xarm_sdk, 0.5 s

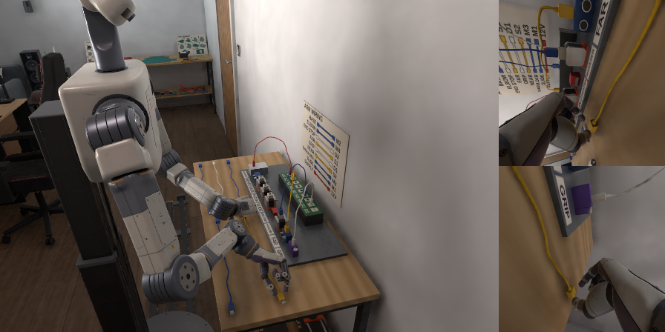R 430 -251 31, 7 -70 -71, 100 8 3, 11, tips 15 28 125, 15 65 125, 6 43 74, -10 40 66, -21 39 60. L 403 156 30, -3 71 -70, -100 -8 -3, 8, tips 15 -31 124, 16 -64 124, 6 -43 74, -10 -41 66, -22 -39 59. Base. Camera 214 -924 850, 17 86 -48, 98 -22 -4
right.set_servo_cartesian([430.3, -250.6, 31.1, 177.8, 44.8, 92.9])
right.set_gripper_position(99)
right.move_thumb(15.1, 28.2, 124.7)
right.move_index(14.9, 65.4, 125.3)
right.move_middle(6.5, 43.3, 74.2)
right.move_ring(-9.6, 39.8, 66.2)
right.move_little(-21.2, 39.1, 59.6)
left.set_servo_cartesian([402.9, 156.1, 30.1, -177.5, 45.3, -83.6])
left.set_gripper_position(68)
left.move_thumb(15.1, -31.0, 123.7)
left.move_index(15.6, -64.2, 124.4)
left.move_middle(6.1, -43.1, 73.9)
left.move_ring(-10.0, -40.7, 65.7)
left.move_little(-21.5, -38.9, 59.0)
base.move(0.0, 0.0, 0.0)

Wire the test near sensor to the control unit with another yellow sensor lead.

right.set_servo_cartesian([430.4, -250.4, 12.1, 177.8, 44.8, 94.2])
right.set_gripper_position(98)
right.move_thumb(15.2, 28.0, 125.0)
right.move_index(14.5, 65.4, 125.2)
right.move_middle(6.4, 43.8, 74.2)
right.move_ring(-10.1, 39.9, 66.2)
right.move_little(-21.0, 39.1, 60.0)
left.set_servo_cartesian([403.4, 156.4, 11.8, -177.5, 44.8, -84.3])
left.set_gripper_position(118)
left.move_thumb(15.7, -26.6, 124.9)
left.move_index(15.0, -66.3, 125.5)
left.move_middle(6.2, -43.2, 73.7)
left.move_ring(-10.0, -40.6, 65.8)
left.move_little(-21.4, -39.1, 59.6)
base.move(0.0, 0.2, 0.0)
